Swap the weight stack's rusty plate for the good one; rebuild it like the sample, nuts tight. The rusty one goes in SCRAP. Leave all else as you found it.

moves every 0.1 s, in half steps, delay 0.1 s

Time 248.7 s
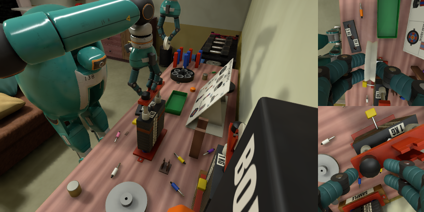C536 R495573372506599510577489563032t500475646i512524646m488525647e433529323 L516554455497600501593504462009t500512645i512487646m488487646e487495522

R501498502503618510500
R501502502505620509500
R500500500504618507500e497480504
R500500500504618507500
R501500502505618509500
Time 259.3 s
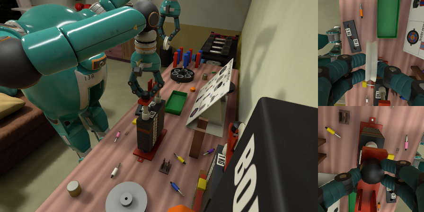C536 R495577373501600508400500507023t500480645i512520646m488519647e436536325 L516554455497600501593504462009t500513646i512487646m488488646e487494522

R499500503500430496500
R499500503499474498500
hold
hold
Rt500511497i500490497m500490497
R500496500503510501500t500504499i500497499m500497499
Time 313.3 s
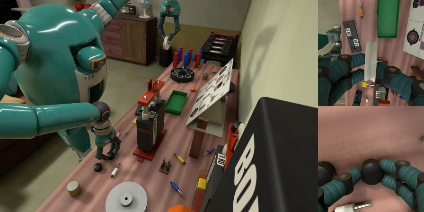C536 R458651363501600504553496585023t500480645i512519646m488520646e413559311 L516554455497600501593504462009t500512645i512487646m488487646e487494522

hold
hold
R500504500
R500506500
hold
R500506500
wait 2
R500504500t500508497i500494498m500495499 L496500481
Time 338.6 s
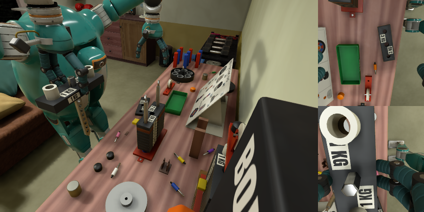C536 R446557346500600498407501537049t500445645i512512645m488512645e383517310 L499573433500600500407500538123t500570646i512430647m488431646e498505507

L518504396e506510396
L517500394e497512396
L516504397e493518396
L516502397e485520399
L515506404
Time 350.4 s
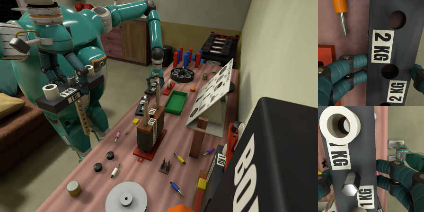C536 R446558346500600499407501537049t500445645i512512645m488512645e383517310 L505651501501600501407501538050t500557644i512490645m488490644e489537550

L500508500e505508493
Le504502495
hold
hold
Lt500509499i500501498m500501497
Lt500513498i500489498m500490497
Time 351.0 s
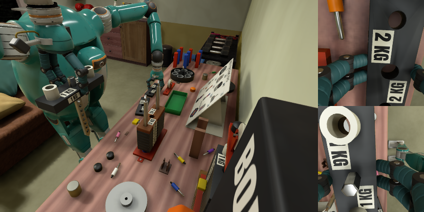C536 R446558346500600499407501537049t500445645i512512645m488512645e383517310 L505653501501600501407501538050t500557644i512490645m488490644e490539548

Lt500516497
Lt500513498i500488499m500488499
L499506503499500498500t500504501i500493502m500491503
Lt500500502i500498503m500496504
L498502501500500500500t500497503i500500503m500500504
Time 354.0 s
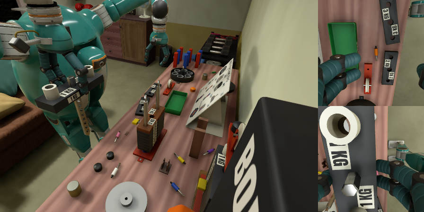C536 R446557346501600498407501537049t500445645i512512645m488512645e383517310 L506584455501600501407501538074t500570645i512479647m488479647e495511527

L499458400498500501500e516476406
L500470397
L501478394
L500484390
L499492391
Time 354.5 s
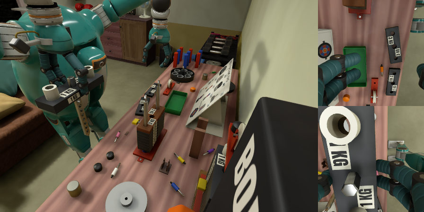C536 R446558346500600499407501537049t500445645i512512645m488512645e383517310 L506575427500600501407499538074t500570645i512479647m488479647e500506500

L500498393e493508394
L500500393e485510396
L499500395497500499500e480516399
L499500404e476520408
L501506428e478520428
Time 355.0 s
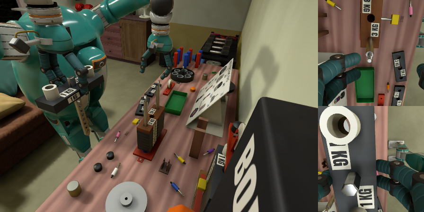C536 R446557346500600498407501537049t500445645i512512645m488512645e383517310 L506574397500600501407499538074t500570645i512479647m488479647e498510471

L500516452
L500530475
L499552489
L501576497
L500596500
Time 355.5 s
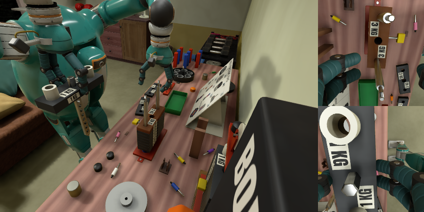C536 R446557346500600499407501537049t500445645i512512645m488512645e383517310 L506581385500600501407500538074t500570645i512479647m488479647e495516458

L499606503
L499606503e511550491
L498592501e506544490
L498576501e504540491
L500556500498500501500e503530494
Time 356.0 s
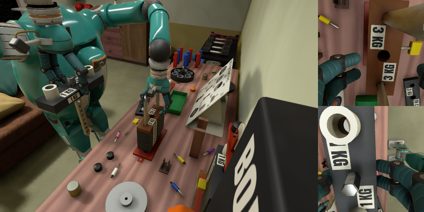C536 R446557346500600499407501537049t500445645i512512645m488512645e383517310 L506608385500600501407500538074t500570645i512479647m488479647e498529456

L501542502
L499524503
hold
hold
hold
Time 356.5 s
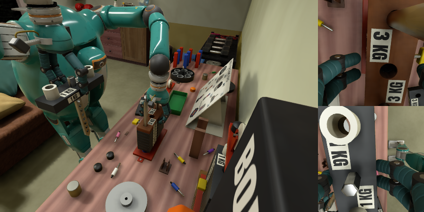C536 R446557346500600499407501537049t500445645i512512645m488512645e383517310 L506618385500600500407500538074t500570645i512479647m488479647e498534455

Lt500490501i500508500m500509500
Lt500479502i500521493m500521492
Lt500479501i500521492m500522491
Lt500481499i500521490m500521489
Lt500476499i500521489m500521489
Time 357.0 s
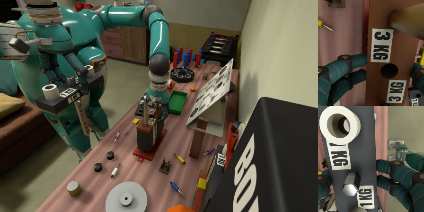C536 R446558346500600499407501537049t500445645i512512645m488512645e383517310 L506618385500600500407500538052t500557646i512489645m488489645e498534455

Lt500467498i500521489m500521489
Lt500464498
hold
Lt500465497i500521488m500521488
Li500522488m500522488
hold
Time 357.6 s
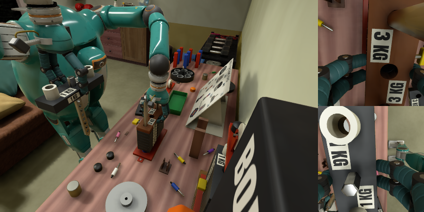C536 R446557346500600499407501537049t500445645i512512645m488512645e383517310 L506618385500600500407500538050t500555645i512489644m488489645e498534455

hold
hold
L500496500
L500494500
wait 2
L500490500
L500488500
L500484500
L498482501500500500500
L498482501
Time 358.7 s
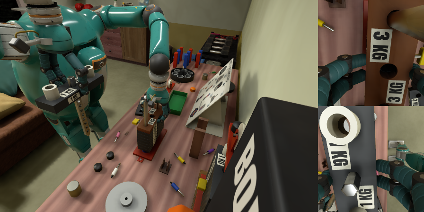C536 R446557346500600499407501537049t500445645i512512645m488512645e383517310 L506617384500600500407500538050t500555645i512489645m488489645e498534455

L499480503
L499484503
L498490501501500502500
hold
hold
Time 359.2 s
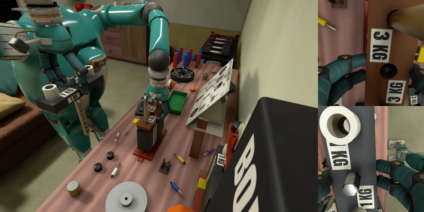C536 R446557346500600499407501537049t500445645i512512645m488512645e383517310 L506614384501600500407501538050t500555645i512488645m488489645e498532455

hold
hold
L499496503501500502500
hold
L498496501
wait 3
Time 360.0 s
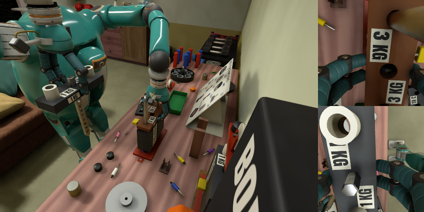C536 R446557346500600499407501537049t500445645i512512645m488512645e383517310 L506615384500600500407500538050t500555645i512488645m488488645e498533455

L497490504498500501500
L497484504
L499476503498500501500
L498470501498500501500
L499468503
L499466503
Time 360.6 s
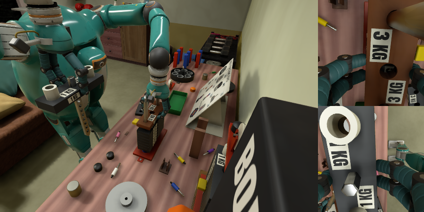C536 R446557346500600499407501537049t500445645i512512645m488512645e383517310 L506612385500600499407501538050t500555645i512488645m488488645e499531456

L498468501
L498468501
L498468501
L499466503
L499468503
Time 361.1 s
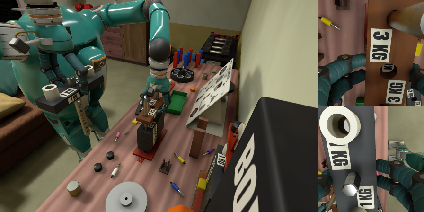C536 R446557346500600499407501537049t500445645i512512645m488512645e383517310 L506605384500600498407501538050t500555645i512488645m488488645e498527457

L499468503
L498468501
L498468501
L498468501
L498468501
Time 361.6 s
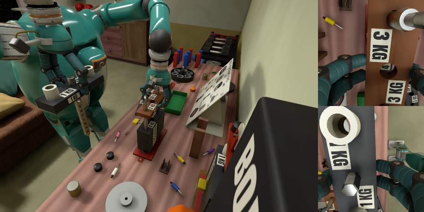C536 R446557346500600499407501537049t500445645i512512645m488512645e383517310 L506598384500600498407501538050t500555645i512488645m488488645e498524458

L499468503
L499468503
L498468501
L498466501
L499468503
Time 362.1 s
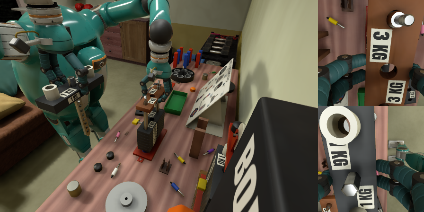C536 R446557346500600499407501537049t500445645i512512645m488512645e383517310 L506591384500600498407501538050t500555645i512488645m488488645e497521459

L499466503
L499456503
L498444501
L497436502e486468503
L498436505500500500500e487466505
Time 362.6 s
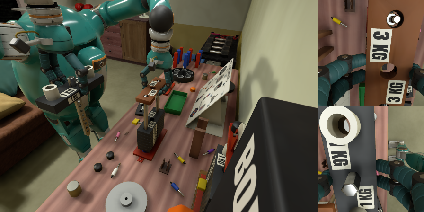C536 R446557346500600499407501537049t500445645i512512645m488512645e383517310 L506581384500600498407501538050t500555645i512488645m488488645e496516459

L503446514499500498500e494472515
L511466528498500497500e504480528
L520480548499498494500e510478551
L527488565498498492500
L535494583497498490500
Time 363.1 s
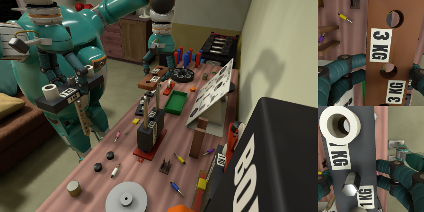C536 R446557346501600499407501537049t500445645i512512645m488512645e383517310 L509571390504600497407505537050t500555645i512488645m488488645e495509466

L540490592497498490500
L543492597497498490500
L542496596497498490500e506490597
L542506596497498490500e501494596
L540516592497498490500e499504592
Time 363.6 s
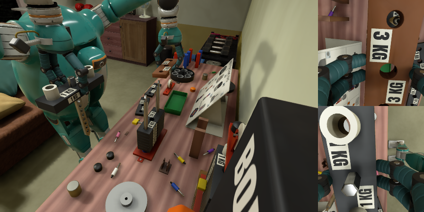C536 R446557346500600499407501537049t500445645i512512645m488512645e383517310 L520571414514599494408516535050t500555645i512488645m488488645e500506491

L538530589497498490500e499514585
L536542585497498490500e498520579
L533554580498498492500e497524573
L533556575497498490500e494526567
L531558572497498490500e491526562
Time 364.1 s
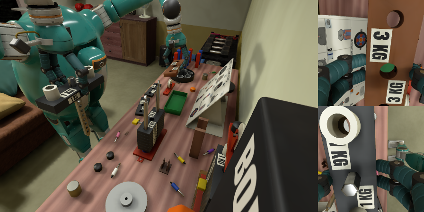C536 R446558346500600499407501537049t500445645i512512645m488512645e383518310 L531583437524597490409526533050t500555645i512488645m488488645e500511514

L529562573497498490500e491530558
L527566569497498490500e491532553
L526574563497498490500e493534545
L523578554496500489500e496536534
L515586544497500490500e502540524
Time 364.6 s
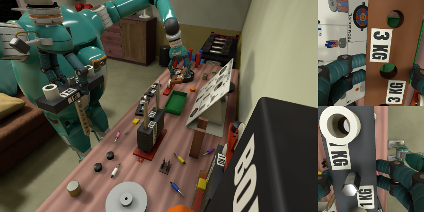C536 R446557346500600499407501537049t500445645i512512645m488512645e383517310 L540602456534593487412536530050t500555645i512488645m488488645e498519529

L509586529496498493500e509542509
L505576518497498495500e511538499
L500558509e510532494
L500536504e508522493
L497518502500500500500e504512495
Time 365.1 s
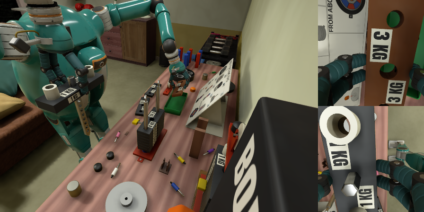C536 R446557346501600498407501537049t500445645i512512645m488512645e383517310 L543624463540590485414543529050t500555645i512489645m488489645e500531531

Le501500497
hold
hold
hold
hold
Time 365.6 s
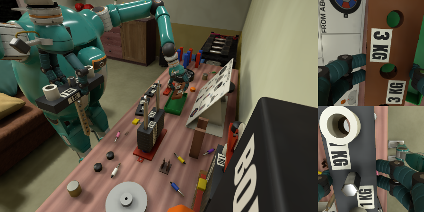C536 R446558346500600499407501537049t500445645i512512645m488512645e383518310 L543627463540590485414543529050t500555645i512489645m488489645e501532531

L498492501
L498490501
hold
hold
hold
L497514499
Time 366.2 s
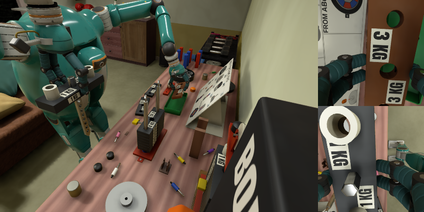C536 R446557346500600499407501537049t500445645i512512645m488512645e383517310 L543627463540590485414543529050t500555645i512489645m488489645e501532531

L496534497498502501500
L495550498
L497552499
L497550499
L498542501
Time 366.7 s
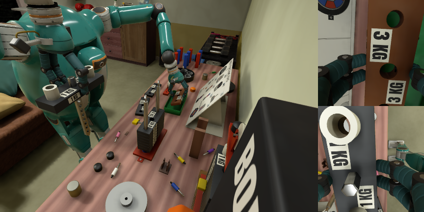C536 R446558346500600499407501537049t500445645i512512645m488512645e383518310 L543639462540590484415543529050t500555645i512489645m488489645e503539528

L497530502e504520491
L497518502e502512492
L498506501e501504497
Le502500499
hold
